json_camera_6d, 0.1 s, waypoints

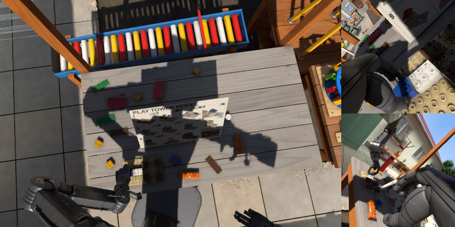R 281 411 887, -45 -6 89, -78 -46 -43, 42, tips 13 12 104, 20 67 105, 5 67 105, -9 34 55, -18 33 50. L -207 295 1101, -1 17 99, 10 98 -16, 26, tips 13 -19 104, 21 -58 105, 5 -58 105, -8 -36 47, -18 -35 43. Base. Camera 1933, 1 -17 -98
{"right": {"position": [0.281, 0.411, 0.887], "rotation": [-0.441, 0.883, -0.161, -0.775, -0.465, -0.428], "gripper": 0.042, "thumb": [0.013, 0.012, 0.104], "index": [0.020, 0.067, 0.105], "middle": [0.005, 0.067, 0.105], "ring": [-0.009, 0.034, 0.055], "little": [-0.018, 0.033, 0.050]}, "left": {"position": [-0.207, 0.295, 1.101], "rotation": [0.995, -0.092, 0.027, 0.096, 0.982, -0.165], "gripper": 0.026, "thumb": [0.013, -0.019, 0.104], "index": [0.021, -0.058, 0.105], "middle": [0.005, -0.058, 0.105], "ring": [-0.008, -0.036, 0.047], "little": [-0.018, -0.035, 0.043]}, "base": [0.000, 0.000, 0.000]}

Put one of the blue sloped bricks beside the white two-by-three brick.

{"right": {"position": [0.282, 0.411, 0.888], "rotation": [-0.443, 0.882, -0.163, -0.777, -0.468, -0.422], "gripper": 0.043, "thumb": [0.013, 0.012, 0.104], "index": [0.019, 0.066, 0.105], "middle": [0.005, 0.067, 0.105], "ring": [-0.008, 0.034, 0.054], "little": [-0.017, 0.033, 0.050]}, "left": {"position": [-0.206, 0.295, 1.103], "rotation": [0.996, -0.090, 0.027, 0.093, 0.982, -0.164], "gripper": 0.012, "thumb": [0.013, -0.037, 0.099], "index": [0.019, -0.050, 0.103], "middle": [0.005, -0.048, 0.102], "ring": [-0.009, -0.035, 0.047], "little": [-0.018, -0.034, 0.044]}, "base": [0.000, 0.000, 0.000]}
